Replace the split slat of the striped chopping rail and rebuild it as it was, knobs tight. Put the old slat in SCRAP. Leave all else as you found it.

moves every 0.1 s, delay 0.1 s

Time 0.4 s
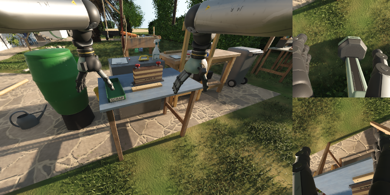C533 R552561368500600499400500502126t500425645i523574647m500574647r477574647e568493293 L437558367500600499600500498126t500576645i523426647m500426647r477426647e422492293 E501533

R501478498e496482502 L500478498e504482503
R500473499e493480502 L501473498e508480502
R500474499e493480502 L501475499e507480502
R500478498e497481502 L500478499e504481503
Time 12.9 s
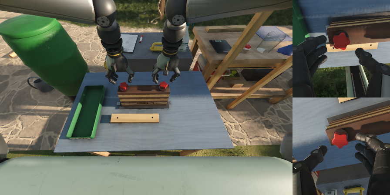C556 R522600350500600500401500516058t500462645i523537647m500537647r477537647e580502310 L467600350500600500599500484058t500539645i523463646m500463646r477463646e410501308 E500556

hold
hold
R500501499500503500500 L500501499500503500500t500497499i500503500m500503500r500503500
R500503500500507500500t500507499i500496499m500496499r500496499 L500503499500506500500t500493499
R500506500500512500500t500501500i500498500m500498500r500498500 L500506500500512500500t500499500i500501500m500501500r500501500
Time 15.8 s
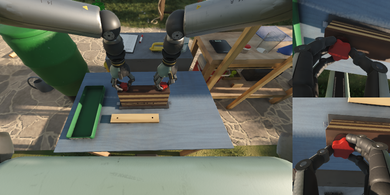C556 R523612351500600500401500484037t500477644i523518645m500531647r477518645e581508313 L467611350499600500599501516037t500523643i523481644m500469647r477482644e410509312 E500556

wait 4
Rt500515495i500495498m500485497r500495498 L500499499t500486496i500505499m500514498r500504499
R500499499t500501500i500499500m500499500r500499500 L500500500t500499500i500501500m500501500r500501500
Rt500499500i500501500m500501500r500501500 L499500499t500501500i500499500m500499500r500499500
R499499499 L498500500
R497500501t500500499i500501500m500501500r500501500 L496500502t500500499i500499500m500499500r500499500
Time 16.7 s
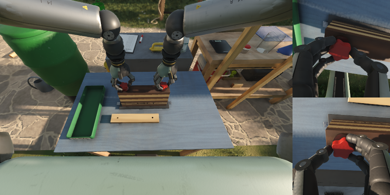C556 R523612351500600500401500484041t500474644i523519645m500533647r477519645e580508313 L467611350500600500599500515041t500526644i523480645m500467647r477481645e410509313 E500556

R494500503i500501500r500501500 L494500504i500498500r500498500
R489500508t500497499i500505500m500504500r500504500e486501504 L489500508500500500500t500501499i500497500m500497500r500496500
R483500512500501501500m500503500e480502506 L483501512500501500500i500497500m500498500
R474500511500502500500i500503500m500501500 L474501512500502500500m500500499r500497500
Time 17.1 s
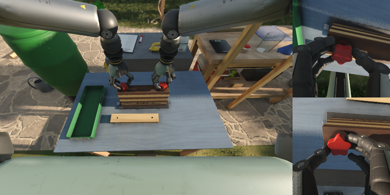C556 R520612354500600500401500485048t500469644i523522645m500535647r477522645e576508315 L464611353500600500599500515047t500531644i523478645m500466647r477478645e408510313 E500556

R468500506500503500500m500499500 L467501507500503500500t500496499m500502500r500499500
R468499490500503500500t500505499m500498500 L468500490500503500500t500494499r500501500e480497488
R477499474501503500500t500506499m500497500 L476499475500503500500t500494499m500503500r500501500
R495498467501503500500t500506500m500497500 L494498467500503501500t500495499
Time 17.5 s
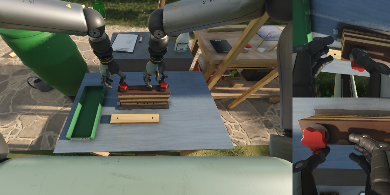C556 R509612354500600500401500489048t500469644i523524645m500534647r477523645e568509315 L453611352501600500599500511045t500529643i523477645m500467647r477477645e403509307 E500556

R514499468500504501500m500497500 L513498469500503501500t500497500m500502500
R527500481500504501500 L527498481500504501500
R533501496500504501500e523498494 L533500496500504500500t500502501
R529501512499504500500t500495501 L528500511500503500500t500503501
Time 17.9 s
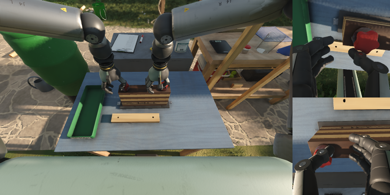C555 R514611345500600501400500493037t500477643i523524645m500532647r477523645e575509316 L458611344500600500600500506036t500522642i523477645m500469647r477477645e401508308 E500556

R520500523499503500500t500494501 L520500523500503500500t500506501
R507500534501503500500t500492502 L507500534501503500500t500508502
R492501538501503501500 L492501540501501500500t500505501
R477501526500502500500 L475503528500501500500t500497500
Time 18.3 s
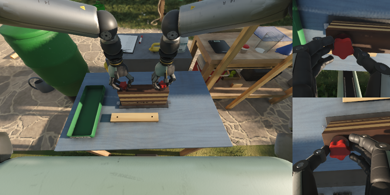C555 R519612355500600501400500499046t500468645i523524645m500531647r477524645e576509317 L464611353500600500600500500046t500533644i523476645m500469647r477478645e408509314 E500556

R467499509500502500500t500503499 L466501511500502500500t500495499
R468496487501503500500t500504499 L468497488501503500500t500494499e474507491
R479495473501503500500t500502500i500504501m500499500r500504501 L478496473501503500500t500498500i500496501r500495501
R496497469500503500500r500505501e503497498 L496497468500503500500t500500501
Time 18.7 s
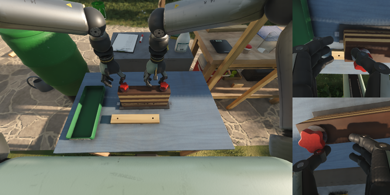C556 R509612354500600500400500503043t500470644i523524645m500531647r477524645e570510316 L453611353500600500600500496042t500529644i523476645m500469647r477477645e404510308 E500556

R513500472500503500500t500499501 L513498471500503500500t500502501
R526501483500504501500t500497500 L526500482500504501500
R531501495500504501500 L531500496500504501500t500505501
R530501510500504500500t500494501 L530500510500503500500r500499500
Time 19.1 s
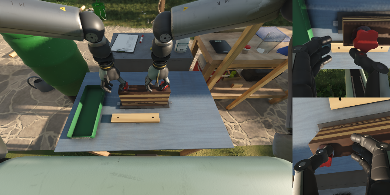C556 R512611346500600501400500507039t500474644i523527646m500531647r477528646e575509316 L456611345500600500600500492039t500526644i523473646m500469647r477473646e400510308 E500556

R523501522500503500500t500493501 L523500522500502500500t500507501
R509500533500503500500t500493501 L509500533500502500500t500506501
R495502534499503500500e481502506 L495502534500502500500
R480500524500503500500t500501500 L479501525500502500500
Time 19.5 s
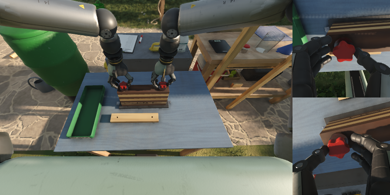C556 R519611355500600500401500513048t500465645i523527646m500531647r477528646e577511316 L464610354500600500599500486048t500535645i523473646m500469647r477472646e407510313 E500556

R470497509501502500500t500503500 L469499510501503500500t500497499
R470497490501502500500t500504500 L470497491501503500500t500496499
R478497477501503500500t500504500 L478497477501503500500t500496499i500499500
R495499468500504500500t500504500 L495498469500503500500t500497500e486496491
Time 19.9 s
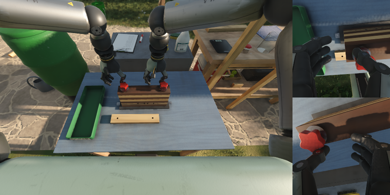C556 R509611356500600500401500517045t500468645i523527646m500531647r477528646e569511316 L454611355500600500598500483044t500531644i523473646m500469647r477472646e404510309 E500556

R511500468500504500500t500501500 L511498469500504500500t500499500e497496496
R525501480500504500500t500499500 L525499480500504501500t500502501e511498505
R532501494500504500500t500497500 L532500493499504501500e520500511
R531501509500504500500 L531501508499503500500t500505501e525501514
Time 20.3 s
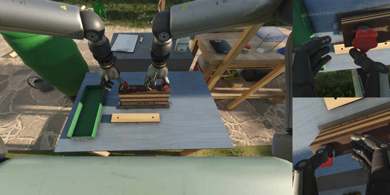C555 R513611347500600501402500522039t500474644i523527646m500531647r477528646e575510317 L458610346500600501597500478039t500526643i523472646m500469647r477472646e401508308 E500556

R525501521500503500500t500494501 L525501521500503500500t500506501e525502513
R513500533500503500500t500495501 L513500533501502499500t500506501e521502510
R498501535499503501500 L498502536500502500500
R481500526500503500500t500502500 L481501527500502500500
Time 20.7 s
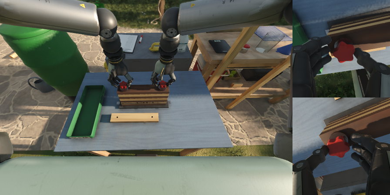C555 R520611356500600500404500527047t500465645i523527646m500531647r477528646e577511316 L464610355500600500596500472048t500535645i523472646m500469647r477472646e408509313 E500556

R471498511501503500500t500504499 L471499511501503500500t500497500
R470497491501503500500t500505499 L470497492501503500500t500495500
R477497477501503500500e488499502 L477497477501503500500
R493499469500503500500e501497499 L492498469500503500500t500497500
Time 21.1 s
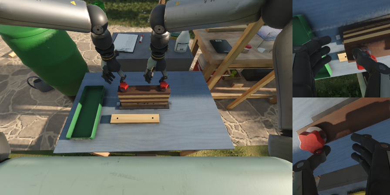C556 R510611358500600500405500531043t500470644i523527646m500531647r477528646e570513317 L454610357500600500595500469043t500530645i523472646m500469647r477472646e406508309 E500556

R510499469500503500500 L509499469500504500500
R523500479500504500500 L524500479500504501500
R531501492500504500500t500496501 L531500491500504501500t500503500
R532502507500504500500t500495501 L532500507500503500500t500505500
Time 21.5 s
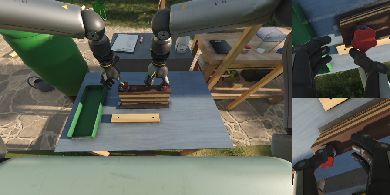C556 R512611349500600501406500535039t500474644i523527646m500531647r477528646e575511317 L456610348500600500593500464039t500526644i523472646m500469647r477472646e402508308 E500556

R528501519500503500500t500494501 L527500519500503500500t500506500
R516501532500503500500t500496501 L516500533501502500500t500505500
R500502534500503500500 L500501536500502500500
R483501527500503500500t500502500 L483500528500502500500t500498500
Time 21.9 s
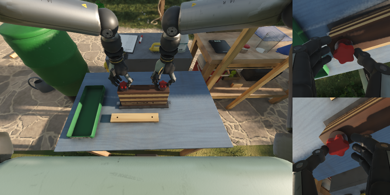C555 R520611355500600500408500540047t500466645i523527646m500531647r477528646e578513318 L465610354499600500591501459047t500534645i523472646m500469647r477472646e410508314 E500556

R472498513501503500500t500504500e471502507 L472499513500502499500t500496500
R470496493501503500500t500505500e476500504 L469498494501503499500t500495500
R476497479501503500500 L474498478501503500500t500494499
R491499469500503500500t500502499 L491498469500503501500t500496499e480505493
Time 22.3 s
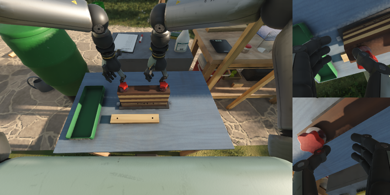C556 R511610359500600500410500545042t500470645i523527646m500531647r477528646e570513317 L455610358501600500590500456044t500531644i523472646m500469647r477472646e407508309 E500556

R508500468500503500500 L508499469500504501500t500499500
R522500478500504500500t500498500 L522500478500504500500
R530501490500504500500t500496501 L530500489500504500500t500503501
R532501505500504500500t500494501 L532500504500503500500t500505501
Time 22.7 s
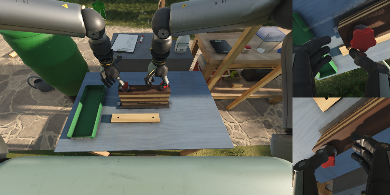C556 R512610350500600501412500548039t500474644i523527646m500531647r477528646e575513318 L456610349500600501588500452038t500525643i523472646m500469647r477472646e402509308 E500556

R529501518500503500500t500493501 L529499518500503500500t500506501
R519501531500503500500 L519499532500502500500t500505501
R507501533499503500500t500498500i500503500m500501500r500502500e489502504 L507501534500502500500t500502500i500498500m500499500r500497500
R506499518500503500500t500497499i500506500m500504499r500505500e497498500 L505500519500502500500t500503500i500495501m500497500r500495501
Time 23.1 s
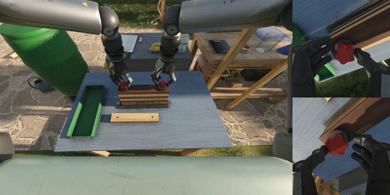C555 R521610356500600500415500553048t500465645i523527646m500531647r477528646e579514318 L465609355500600500585500447047t500534645i523472646m500469647r477472646e410510315 E500556

R508496497501502500500r500505500 L508497497500502500500r500495501
R504495478501501500500t500499500 L504494478501502500500t500501500
R495495470t500501500m500501500 L495495470i500498500r500498500
R494498480 L493498480m500499500
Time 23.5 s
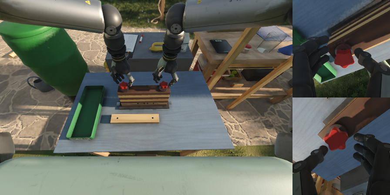C556 R523610354500600500417500556053t500463644i523533646m500534646r477533646e582513315 L467609353500600500583500444052t500536645i523467647m500467647r477467647e412509313 E500556

hold
hold
hold
hold
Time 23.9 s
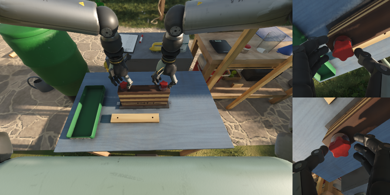C556 R522610352500600500417500556053t500464644i523533646m500534646r477533646e582513315 L466609350500600500583500444052t500536645i523466647m500466647r477466647e409509311 E500556

hold
R500498496 L500498496
L500498497
hold
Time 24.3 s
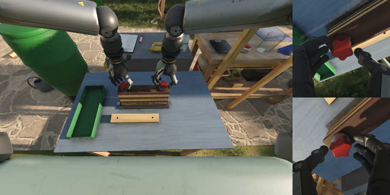C556 R522609351500600500417500556053t500464644i523533646m500534646r477533646e583513315 L466609350500600500583500444052t500536645i523466647m500466647r477466646e409508312 E500556

R500500499
hold
hold
R500499498500490500500 L500500498500488500500
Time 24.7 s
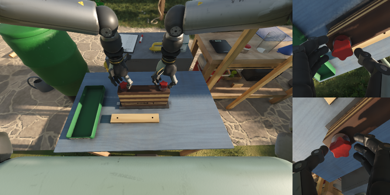C556 R522610351500600500417500556053t500464644i523533646m500534646r477533646e583513315 L466609350500600500583500444052t500536645i523466647m500466647r477466646e409508311 E500556

R500499498500480500500 L500500499501476500500
R499500499500476500500 L500500499501471500500
R500501499500477500500t500501500i500499500m500498500r500499500e494494499 L500500499500473499500t500498500i500502500m500502500r500502500
R500500498501486500500t500505500i500496500m500495500r500495500 L501500499500483499500t500495500i500505500m500505500r500505500
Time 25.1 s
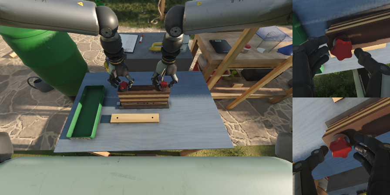C556 R522610351500600500405500530053t500464644i523533646m500534646r477533646e582512314 L466609350500600500597500475052t500536645i523466647m500466647r477466646e408510312 E500556

R501499498501495500500t500508500i500492500m500492500r500492500 Lt500492500i500509500m500509500r500508500
Rt500511500i500490500m500490500r500489500 Lt500489500i500511500m500511500r500511500
Rt500505500i500498500m500497500r500498500 L501499498t500497500i500501500m500502500r500501500
Rt500507499i500499500m500496499r500498500 Lt500489497i500504499m500506498r500504499
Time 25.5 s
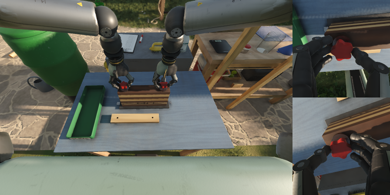C556 R522610351500600501402500522040t500471645i523525646m500528647r477525646e582510314 L466609350500600500599500485040t500530645i523475647m500472647r477475647e407511312 E500556

Rt500518494i500494498m500489497r500494498 Lt500477492i500508497m500513496r500508497
Rt500529488i500487496m500482495r500486496 Lt500470487i500514495m500519494r500514495
Rt500528488r500488496 Lt500473488
R499499499t500529487i500488497m500475493r500488496 L499498499t500471487i500511497m500527492r500510497
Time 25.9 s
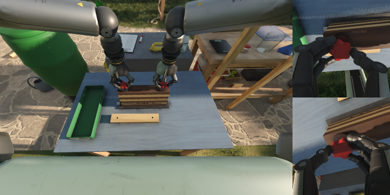C556 R522610351500600500402499522037t500475644i523518644m500530647r477519645e581510314 L466609350500600500599500484038t500525644i523482644m500470647r477483644e407511312 E500556

R500498499i500492498m500473492 L500498499500500500500m500528492r500509498
R501498499 L501498499
R502498499500498499500i500493498 L502498498500498500500
R502498499500489499500 L502498499500488500500
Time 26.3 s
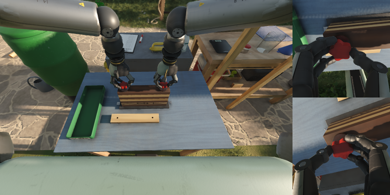C556 R523610351499600500402499521037t500475644i523516644m500530647r477518644e583510313 L467609350500600500599500485037t500525644i523483644m500470647r477483644e408511313 E500556

R501498499500477499500 L501498499500476499500e501502501
R501498500500464499500 L501498499500463499500
R501498500501454499500 L501498500500452499500
R500498500501450499500e491489497 L500498500500446499500e499504502
